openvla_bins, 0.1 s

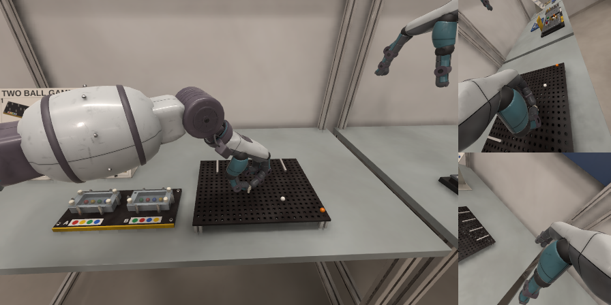R 455 -199 540, 0 85 52, -39 -48 79, 119, tips 21 -14 152, 30 130 154, 6 130 155. L 51 90 561, 1 86 52, -86 27 -44, 0, tips 24 -44 133, 27 -70 136, 9 -55 82. Base. Head -23 31. Camera 1247, 0 -86 -52

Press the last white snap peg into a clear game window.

128 128 128 128 128 128 255 128 128 128 128 128 128 128 128 128 110 126 129 129 131 130 1 128 128 128 128 128 128 128 128 128 128 128 128 128 128
